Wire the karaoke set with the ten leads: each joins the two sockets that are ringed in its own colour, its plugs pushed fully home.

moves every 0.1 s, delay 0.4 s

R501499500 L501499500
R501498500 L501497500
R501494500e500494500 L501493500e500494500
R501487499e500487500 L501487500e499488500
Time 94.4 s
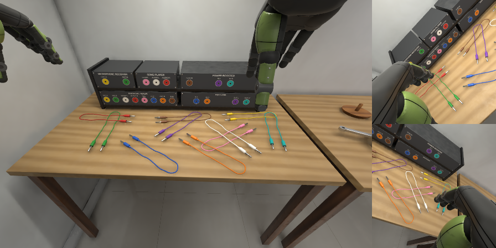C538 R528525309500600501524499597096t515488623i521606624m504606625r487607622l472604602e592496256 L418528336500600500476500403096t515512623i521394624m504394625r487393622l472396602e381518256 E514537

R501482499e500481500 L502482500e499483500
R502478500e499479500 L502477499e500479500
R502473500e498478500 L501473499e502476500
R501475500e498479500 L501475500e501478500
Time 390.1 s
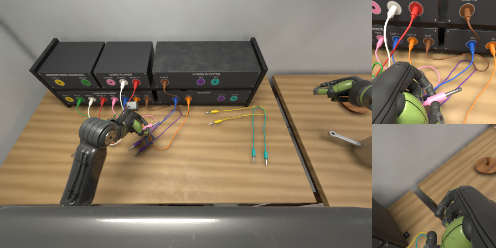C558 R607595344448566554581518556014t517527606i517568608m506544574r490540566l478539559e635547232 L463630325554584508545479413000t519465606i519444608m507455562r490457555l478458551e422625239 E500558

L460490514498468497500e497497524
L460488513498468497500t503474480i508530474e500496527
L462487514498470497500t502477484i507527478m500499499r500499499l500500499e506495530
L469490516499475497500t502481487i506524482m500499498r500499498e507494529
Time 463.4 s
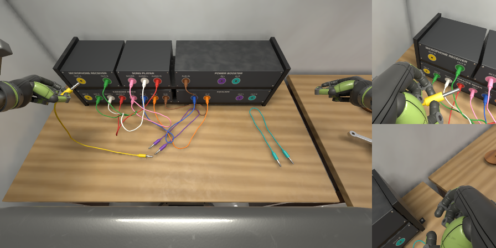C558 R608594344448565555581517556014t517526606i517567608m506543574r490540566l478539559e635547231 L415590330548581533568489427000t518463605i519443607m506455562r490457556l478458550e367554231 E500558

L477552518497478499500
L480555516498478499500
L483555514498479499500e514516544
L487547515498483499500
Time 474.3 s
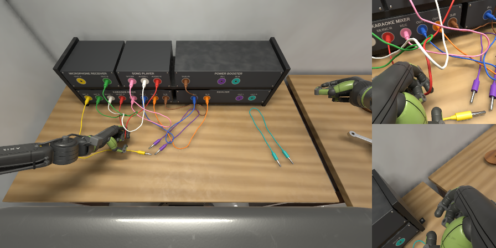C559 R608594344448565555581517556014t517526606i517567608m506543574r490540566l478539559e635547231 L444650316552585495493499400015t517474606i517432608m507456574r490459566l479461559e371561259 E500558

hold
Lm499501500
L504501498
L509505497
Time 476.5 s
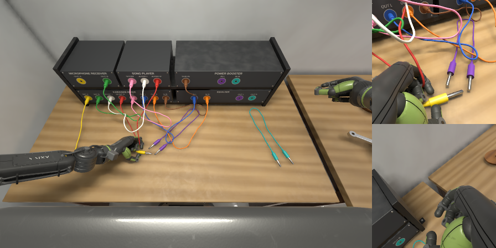C559 R608594344448565555581517556014t517526606i517567608m506543574r490540566l478539559e635547231 L454662312552585491483500401009t518470606i518436608m506456574r490460566l479461559e375573262 E500558

Lt499497500i500505500
Lt500497500i501505500
Lt500501500i500501499
Lt500497499i501504498m500500498r500499498l500500499
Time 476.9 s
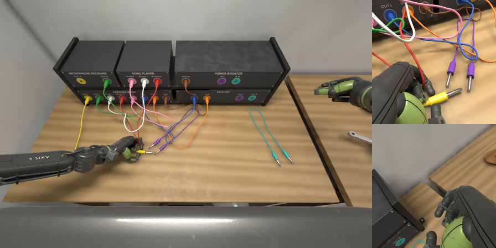C559 R608594344448565555581517556014t517526606i517567608m506543574r490540566l478539559e635547231 L454662312552585491483500401006t518468606i518439608m506456574r490460566l479461559e375573262 E500558

Li501505498m500500497r500500497l500500497
hold
Lt500497499m500500497r500500497
Li500504498m500500497r500500497l501499498
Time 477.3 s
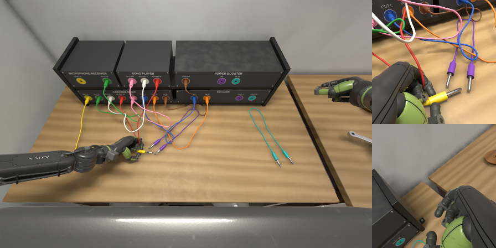C559 R608594344448565555581517556014t517526606i517567608m506543574r490540566l478539559e635547231 L454662312552585491483500401003t518466606i519441608m506456574r490460566l479461559e375573262 E500558

hold
Lt500496499m500500497r500500497l501499498
Lm500500497l500500498
hold
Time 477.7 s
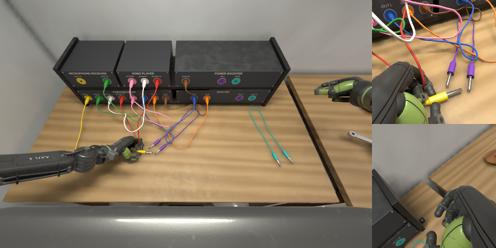C559 R608594344448565555581517556014t517526606i517567608m506543574r490540566l478539559e635547231 L454662312552585491483500401003t518466606i519442608m506456572r490460563l479461557e375573262 E500558

L500501497t501489494i502511494r499498499l500500499
L500499497t502478487i504520487m500501498
L499494498500499500500t504470477i507527477l500499499
L498488500500498499500m500500497r500499498
L494480502499493499500t505470477i507528476m500500497l500499498
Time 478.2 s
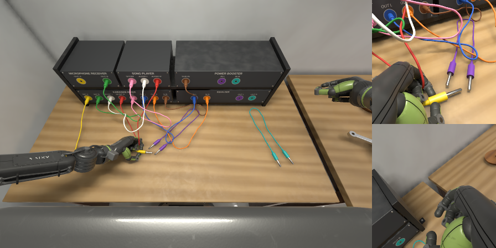C559 R608594344448565555581517556014t517526606i517567608m506543574r490540566l478539559e635547231 L454662312552585491483500401003t518466606i518442607m507454569r490460559l479460554e375573262 E500558

L487472505499486500500t505472479i507527477m500500497r500499498
L480466508498479501500t504476483i506525482m500500497r500499498l500499498
L474464511497473500500t504479486i505522485r500499498l500499498
L469466512497470500500t503483490i504519489m500500497r500499498
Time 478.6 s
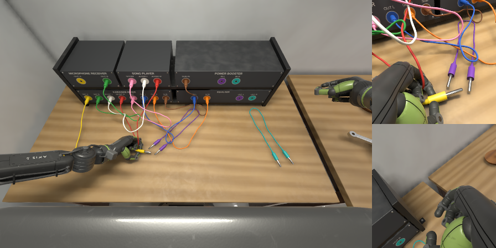C559 R608594344448565555581517556014t517526606i517567608m506543574r490540566l478539559e635547231 L453659312553584492484500401000t517464605i518442608m507455567r490458558l478459553e374571261 E500558

L464472514496469500500t503481488i504520487
L460477517496469499500t503478485i505523484r500499500
L458481518497469498500t504475482i506525481r500500501l500501501
L457484519497469498500t505472479i507527478m500500501
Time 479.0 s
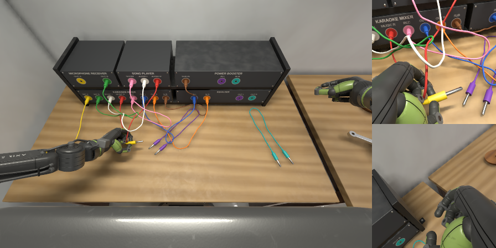C559 R608594344448565555581517556014t517526606i517567608m506543574r490540566l478539559e635547231 L445646317553585506515497401000t517463606i518442608m507454564r490457556l478458551e370562255 E500558

L456485520497469499500t505470476i507529475
L456484520497469499500l501500500
L457484519498469498500
L458482519498469498500t505474480i507527478m500500499e501497511
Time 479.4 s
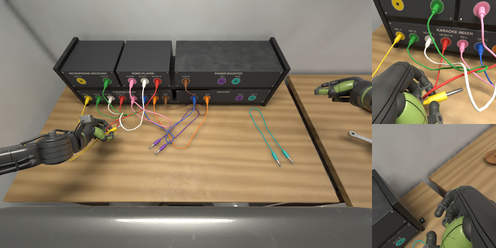C558 R608594344448565555581517556014t517526606i517567608m506543574r490540566l478539559e635547231 L428635325547585525558491419000t517464606i519443608m507455562r490456555l478457550e368557249 E500558

L459481518498469498500t504477483i506525482m500500498r499499498l500499499e502496514
L463482519499473498500t503480487i505521486e503497515
L467487518499478498500r500499499
L472492515499485499500t503473482i505522483m500500501
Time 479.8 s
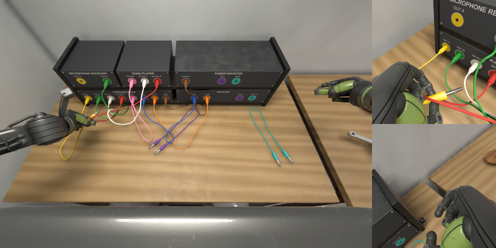C559 R608594344448565555581517556014t517526606i517567608m506543574r490540566l478539559e635547231 L408629334534585541588487455000t517463606i518442608m507455563r490457556l478458551e368556250 E500558

L478497509499491500500t504469476i506523480r500500501l501501501
L482499503t505465472i507524478
Lt505462468i507526474
Lm500500501
